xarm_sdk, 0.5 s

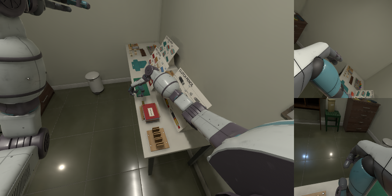R 751 -198 81, -29 16 -94, 65 76 -7, 17, tips 24 32 133, 26 84 136, 9 55 93. L 716 18 692, 47 -83 -30, -86 -51 4, 119, tips 21 14 152, 30 -130 154, 6 -130 154. Base. Head -22 46. Camera 103 -31 749, 64 -26 -72, -38 -93 0
right.set_servo_cartesian([751.4, -197.7, 80.5, -176.0, -18.9, 138.2])
right.set_gripper_position(121)
right.move_thumb(24.1, 32.1, 132.9)
right.move_index(25.9, 84.2, 135.6)
right.move_middle(8.7, 54.7, 93.0)
left.set_servo_cartesian([716.4, 17.9, 691.7, 172.2, -72.1, -52.0])
left.set_gripper_position(850)
left.move_thumb(21.4, 13.5, 151.9)
left.move_index(29.9, -129.6, 153.6)
left.move_middle(5.8, -130.1, 154.5)
base.move(0.0, 0.0, 0.0)
head.move(-22.1, 46.0)

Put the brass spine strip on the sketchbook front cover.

right.set_servo_cartesian([736.4, -233.2, 68.4, -177.8, -27.3, 158.3])
right.set_gripper_position(126)
right.move_thumb(24.2, 31.3, 133.4)
right.move_index(25.9, 84.3, 135.6)
right.move_middle(8.6, 54.0, 92.8)
left.set_servo_cartesian([716.7, 18.2, 691.6, 172.1, -72.2, -52.0])
base.move(-0.1, -0.1, 0.0)
head.move(-22.2, 46.0)
